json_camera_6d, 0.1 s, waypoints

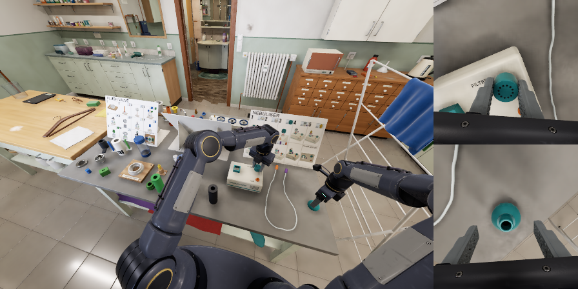R 472 256 667, 0 73 69, 85 -36 38, 77. L 216 120 761, 0 73 68, 74 46 -50, 32. Base. Head 14 43. Camera 708, 0 -73 -68
{"right": {"position": [0.472, 0.256, 0.667], "rotation": [-0.530, -0.582, 0.617, 0.848, -0.364, 0.385], "gripper": 0.077}, "left": {"position": [0.216, 0.120, 0.761], "rotation": [0.676, -0.502, 0.539, 0.737, 0.461, -0.495], "gripper": 0.032}, "base": [0.000, 0.000, 0.000], "head": [0.249, 0.751]}

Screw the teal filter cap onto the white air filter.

{"right": {"position": [0.472, 0.256, 0.667], "rotation": [-0.528, -0.586, 0.615, 0.849, -0.359, 0.387], "gripper": 0.077}, "left": {"position": [0.216, 0.127, 0.768], "rotation": [0.676, -0.502, 0.539, 0.737, 0.460, -0.495], "gripper": 0.000}, "base": [0.000, 0.000, -0.001], "head": [0.242, 0.751]}
